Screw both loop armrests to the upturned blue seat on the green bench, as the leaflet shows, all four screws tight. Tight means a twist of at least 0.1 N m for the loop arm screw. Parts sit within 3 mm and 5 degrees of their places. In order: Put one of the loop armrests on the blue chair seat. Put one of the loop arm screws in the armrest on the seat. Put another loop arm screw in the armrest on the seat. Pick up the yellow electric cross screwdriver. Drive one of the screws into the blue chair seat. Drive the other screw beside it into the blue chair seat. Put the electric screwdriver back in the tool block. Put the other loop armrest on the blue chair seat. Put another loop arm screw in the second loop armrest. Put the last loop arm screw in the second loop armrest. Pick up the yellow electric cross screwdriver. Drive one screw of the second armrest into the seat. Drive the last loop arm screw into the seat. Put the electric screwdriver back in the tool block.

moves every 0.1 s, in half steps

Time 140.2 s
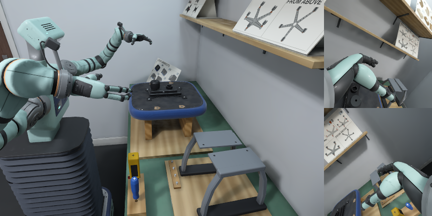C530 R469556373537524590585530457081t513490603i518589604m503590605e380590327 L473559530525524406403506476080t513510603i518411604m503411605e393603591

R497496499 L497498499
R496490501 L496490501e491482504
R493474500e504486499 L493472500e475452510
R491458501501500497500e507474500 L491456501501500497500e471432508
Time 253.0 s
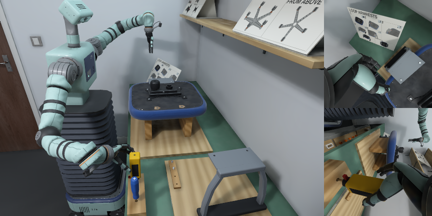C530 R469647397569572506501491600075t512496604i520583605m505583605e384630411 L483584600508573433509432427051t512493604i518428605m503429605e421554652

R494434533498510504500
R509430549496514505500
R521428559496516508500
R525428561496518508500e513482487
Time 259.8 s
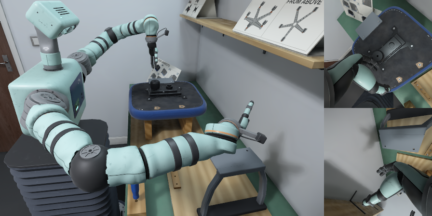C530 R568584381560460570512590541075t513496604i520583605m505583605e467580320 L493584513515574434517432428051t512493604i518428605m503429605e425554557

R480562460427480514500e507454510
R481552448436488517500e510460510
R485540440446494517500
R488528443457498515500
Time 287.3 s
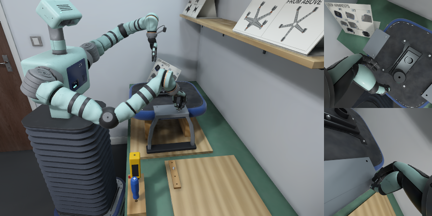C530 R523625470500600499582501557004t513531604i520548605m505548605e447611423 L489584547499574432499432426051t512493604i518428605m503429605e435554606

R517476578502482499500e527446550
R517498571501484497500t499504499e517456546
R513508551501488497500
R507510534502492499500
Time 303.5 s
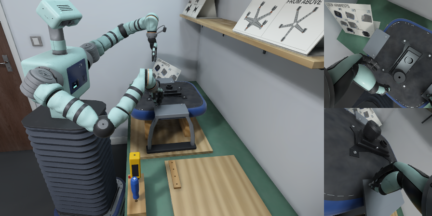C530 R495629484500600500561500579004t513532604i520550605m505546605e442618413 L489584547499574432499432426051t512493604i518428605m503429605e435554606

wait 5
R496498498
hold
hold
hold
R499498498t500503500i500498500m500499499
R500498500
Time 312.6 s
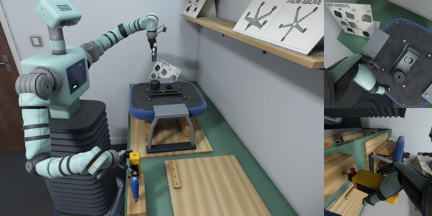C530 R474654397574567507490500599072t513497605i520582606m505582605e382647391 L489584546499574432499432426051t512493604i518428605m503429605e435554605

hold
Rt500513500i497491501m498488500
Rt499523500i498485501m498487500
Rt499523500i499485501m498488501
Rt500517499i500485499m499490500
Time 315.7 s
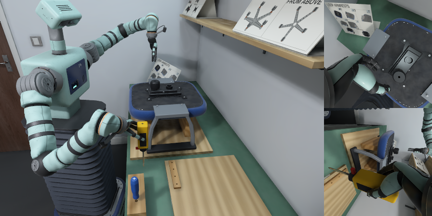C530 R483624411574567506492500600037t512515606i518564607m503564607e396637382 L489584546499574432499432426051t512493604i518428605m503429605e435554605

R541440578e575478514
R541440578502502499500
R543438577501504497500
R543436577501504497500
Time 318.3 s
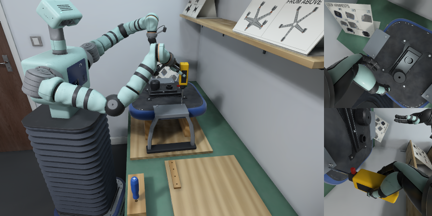C530 R528588485575566500501500600037t512515606i518564607m503564607e451601427 L489584547499574432499432426051t512493604i518428605m503429605e434554606

hold
hold
R497498507
R497500514
R496500515e502494503
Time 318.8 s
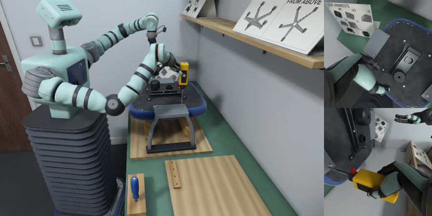C530 R528589487575566500501500600037t512515606i518564607m503564607e452601428 L489584547499574432499432426051t512493604i518428605m503429605e435554606

R498500511e502490496
R499502506e502494499
R498502501
R500502500
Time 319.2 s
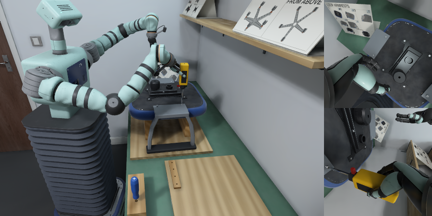C530 R528590489575566500501500600037t512515606i518564607m503564607e452600427 L489584547499574432499432426051t512493604i518428605m503429605e435554606

R500500500
R497502499
R494504499
R493506497
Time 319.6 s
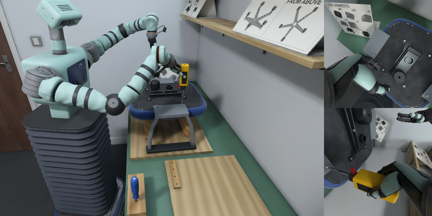C530 R529591490575566500501500600037t511515606i518564607m503564607e452601428 L489584547499574432499432426051t512493604i518428605m503429605e435554606

R495508496
hold
hold
R502506496
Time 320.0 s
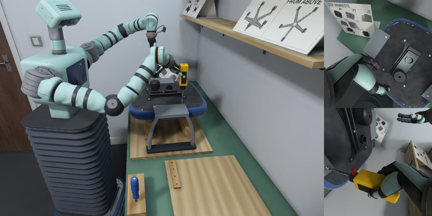C530 R528592490575566500501499600037t509515606i517564607m503565607e451602427 L489584547499574432499432426051t512493604i518428605m503429605e435554605

hold
R499506496
hold
hold
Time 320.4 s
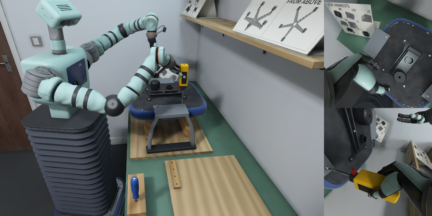C530 R528592490575566500501499600037t509515606i517564607m503565607e451602427 L489584547499574432499432426051t512493604i518428605m503429605e435554605

hold
hold
hold
hold
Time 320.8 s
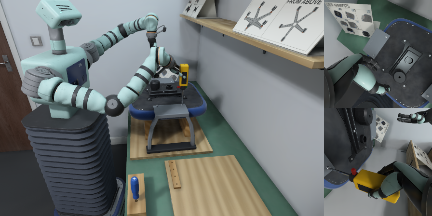C530 R528592489575566500501499600037t509515606i517564607m503565607e451602427 L489584547499574432499432426051t512493604i518428605m503429605e435554605

R498506497
hold
hold
hold
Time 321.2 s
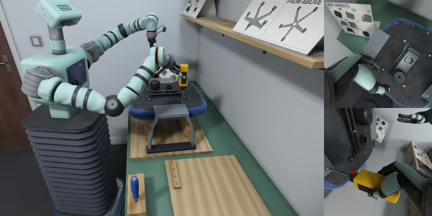C530 R528592490575566500501499600037t509515606i517564607m503565607e451602427 L489584547499574432499432426051t512493604i518428605m503429605e435554605

hold
R501506497
hold
hold
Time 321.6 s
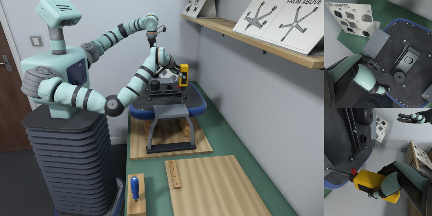C530 R528593490575566500501499600037t509515606i517564607m503565607e451602427 L489584547499574432499432426051t512493604i518428605m503429605e435554605

hold
hold
hold
hold
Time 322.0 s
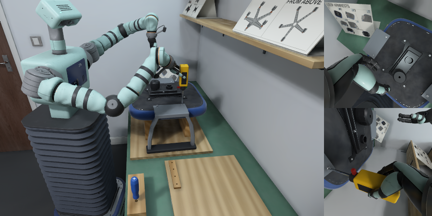C530 R528593490575566500501499600037t509515606i517564607m503565607e451602427 L489584547499574432499432426051t512493604i518428605m503429605e435554605

hold
R499506496
hold
hold
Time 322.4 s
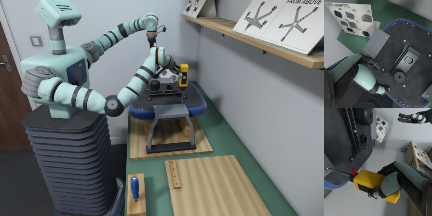C530 R528593490575566500501499600037t509515606i517564607m503565607e451602427 L489584547499574432499432426051t512493604i518428605m503429605e435554605

hold
hold
hold
hold
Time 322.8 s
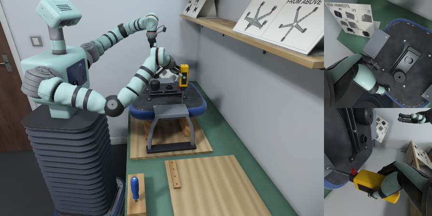C530 R528593490575566500501499600037t509515606i517564607m503565607e451602427 L489584547499574432499432426051t512493604i518428605m503429605e435554605

hold
hold
hold
hold
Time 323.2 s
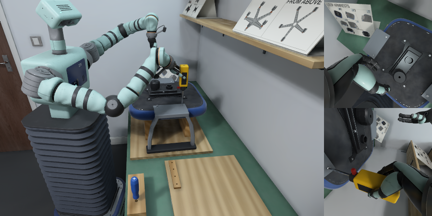C530 R528593489575566500501499600037t509515606i517564607m503565607e451602427 L489584547499574432499432426051t512493604i518428605m503429605e435554605

hold
R498506497
hold
hold
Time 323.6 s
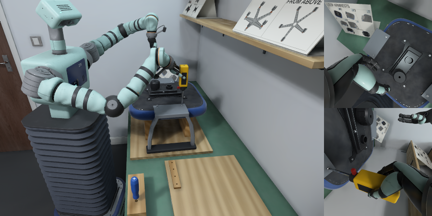C530 R528593490575566500501499600037t509515606i517564607m503565607e451603427 L489584547499574432499432426051t512493604i518428605m503429605e435554605

R501504497
hold
hold
hold
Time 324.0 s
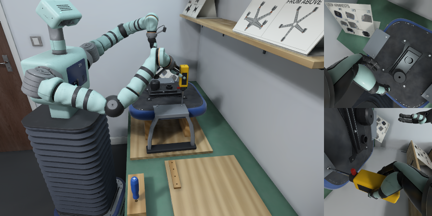C530 R528593490575566500501499600037t509515606i517564607m503565607e451603427 L489584547499574432499432426051t512493604i518428605m503429605e435554605

hold
hold
Rt508524496
Rt511524496
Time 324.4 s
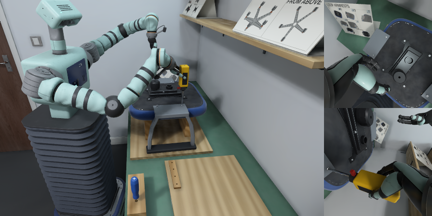C530 R528593490575566502499498600037t507515606i518563607m503565607e451603427 L489584547499574432499432426051t512493604i518428605m503429605e435554606

Rt513524496
R499504496t514524496
Rt514523496
hold
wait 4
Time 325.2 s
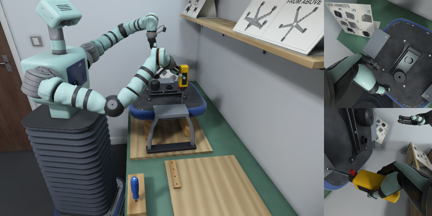C530 R528593490575566502498499600037t510514606i518563607m504565607e451602427 L489584547499574432499432426051t512493604i518428605m503429605e435554605

R500498493498496501500
R500492493498486501500
R500494493500480500500
R498494494502478499500
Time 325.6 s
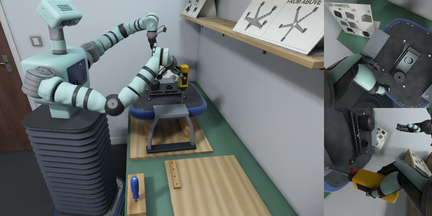C530 R528593489574566512485500599037t514514607i518563607m504564607e452601426 L489584547499574432499432426051t512493604i518428605m503429605e435554605

R497496495500478500500
R498496497500480500500t501524495
R497494499502486499500t498525495
R497494499t495525495
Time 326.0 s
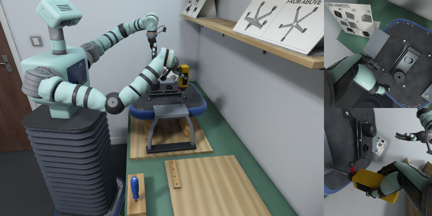C530 R528592489572566521472500596037t513514607i518563607m504564607e452599427 L489584547499574432499432426051t512493604i518428605m503429605e435554606

R496490498t495525495
R495486496
R495488496
hold
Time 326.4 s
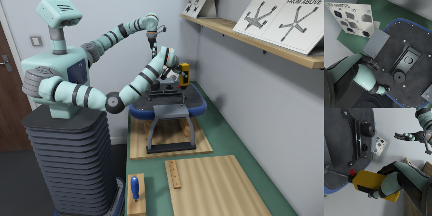C530 R528591489572566521472500596037t509515606i518563607m504565608e452598427 L489584547499574432499432426051t512493604i518428605m503429605e434554606

hold
hold
R491484497
R478472493501502502500
R456478489501508502500
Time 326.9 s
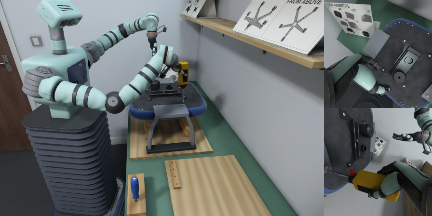C530 R528589489572566521472499596037t509515606i518563607m504565608e452597425 L489584547499574432499432426051t512493604i518428605m503429605e435554606

R434490485501514502500
R415496478502518503500
R401498476505518504500e476542451
R404500476505518504500e478534457
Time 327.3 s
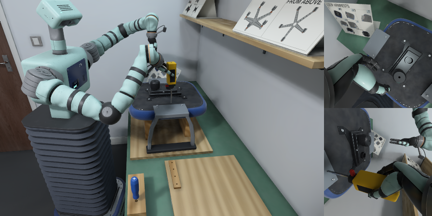C530 R512588485573567514484498599037t508515606i518563607m504565608e448606415 L489584547499574432499432427051t512493604i518428605m503429605e434554606

R412500478502518503500e483520461
R433500483501514504500e487508470
R453498488501508504500
R474496494501504502500
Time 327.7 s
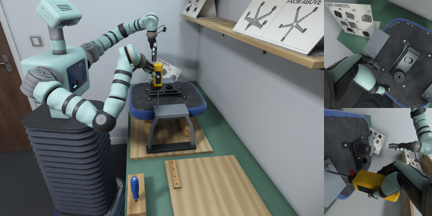C530 R494588481573568506496495600037t508515606i518563607m504565608e445609408 L489584547499574432499432426051t512493604i518428605m503429605e435554606

hold
hold
hold
R496498505
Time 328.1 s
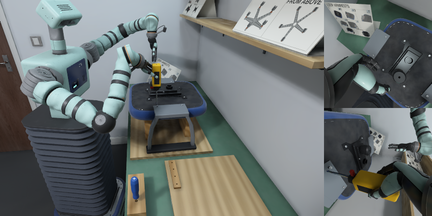C530 R494589481573568506497495600037t508515606i518563607m504565608e445609408 L489584547499574432499432426051t512493604i518428605m503429605e435554606

R497500514
R499500516
R499500516
R498500511
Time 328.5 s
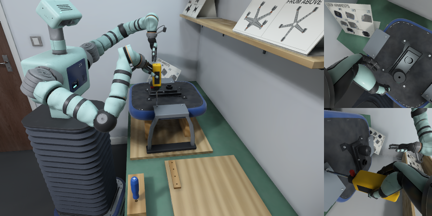C530 R494590484573568506497495600037t508515606i518563607m504565608e446609410 L489584547499574432499432426051t512493604i518428605m503429605e435554606

R497500507
R499502503
R499502503
R498500501
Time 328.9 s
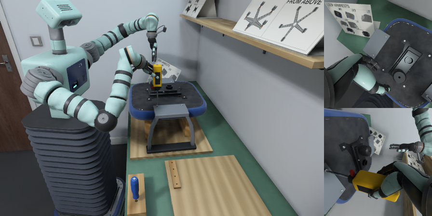C530 R495591486573568506497495600037t508515606i518563607m504565608e446610411 L489584547499574432499432426051t512493604i518428605m503429605e435554606

R498500501
R497504499
R496506498
R497508495
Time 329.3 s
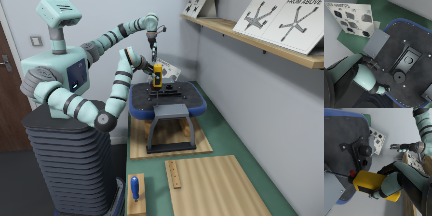C530 R495592486573568506497495600037t506515606i517563607m503565608e445611412 L489584547499574432499432426051t512493604i518428605m503429605e435554606

R498510494
hold
hold
R502508496
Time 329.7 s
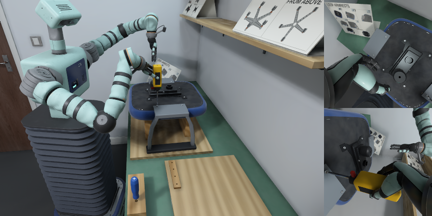C530 R494593486573568506497494600036t505516606i517563607m503566607e445611411 L489584547499574432499432426051t512493604i518428605m503429605e435554605

hold
hold
hold
hold
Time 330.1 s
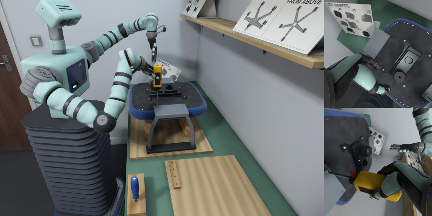C530 R494593486573568506497494600036t504516606i517563607m503566607e445612411 L489584547499574432499432426051t512493604i518428605m503429605e435554605

R499506496
hold
hold
hold
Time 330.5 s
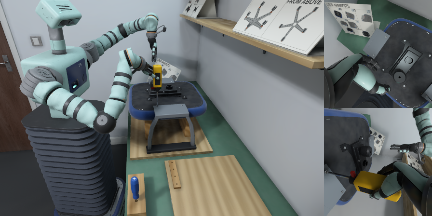C530 R494593486573568506497494600036t504516606i517563607m503566607e445612411 L489584547499574432499432426051t512493604i518428605m503429605e435554605

R499506496
hold
hold
R502506496
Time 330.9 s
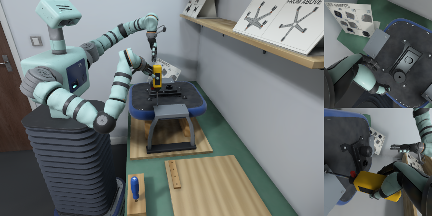C530 R494593486573568506497494600036t505516606i517563607m503566607e444612411 L489584547499574432499432426051t512493604i518428605m503429605e435554605

hold
hold
R499506496
hold
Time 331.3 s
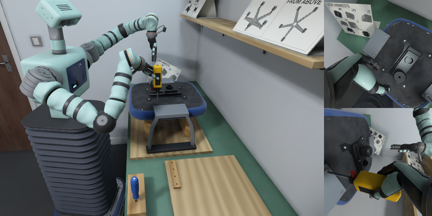C530 R494593486573568506497494600036t505516606i517563607m503566607e444612411 L489584547499574432499432426051t512493604i518428605m503429605e435554605

hold
hold
hold
hold
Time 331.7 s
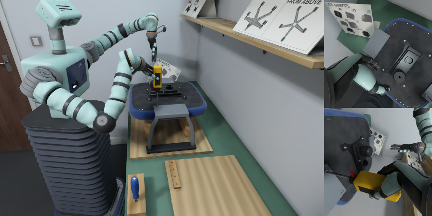C530 R494593486573568506497494600036t505515606i517563607m503566607e444612411 L489584547499574432499432426051t512493604i518428605m503429605e435554605

hold
R499506496
hold
hold
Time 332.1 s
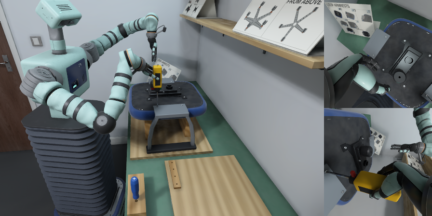C530 R494593486573568506497494600036t505515606i517563607m503566607e444612411 L489584547499574432499432426051t512493604i518428605m503429605e435554605

R501506497
hold
hold
hold
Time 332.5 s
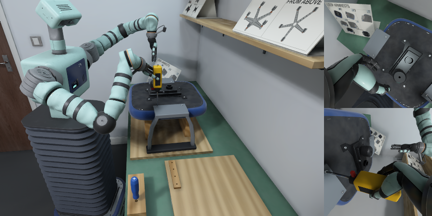C530 R494594486573568506497494600036t505515606i517563607m503566607e444612411 L489584547499574432499432426051t512493604i518428605m503429605e435554605

hold
hold
hold
hold
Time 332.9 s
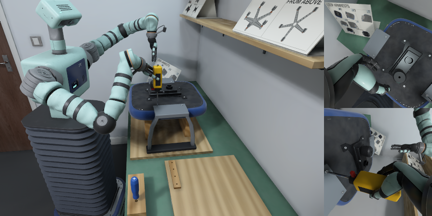C530 R494594486573568507496494600037t504515606i517563607m503566607e444612411 L489584547499574432499432426051t512493604i518428605m503429605e435554605

hold
R498504497
hold
R498504497
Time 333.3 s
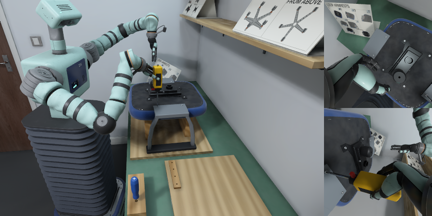C530 R494594486573568508495494600037t503515605i517563607m503566607e444613411 L489584547499574432499432426051t512493604i518428605m503429605e435554605

hold
hold
R499504496
hold
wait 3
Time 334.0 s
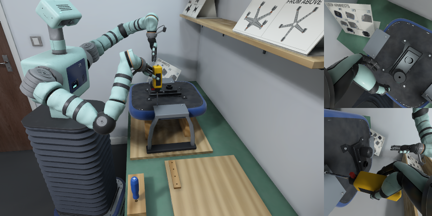C530 R494594486573568508495494600037t503515605i517563607m504566607e444613411 L489584547499574432499432426051t512493604i518428605m503429605e435554605

R501506494
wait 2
R500498493496494501500
R500492493496484501500e502498499
R500494493497480499500
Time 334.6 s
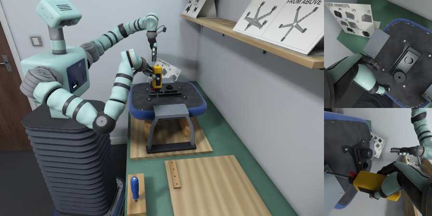C530 R494594486572569513488494599037t505515606i518563607m504566607e444613411 L489584547499574432499432426051t512493604i518428605m503429605e435554605

R500496493499478498500
R498496494500478500500
R495496496498480501500
R495496496497486499500
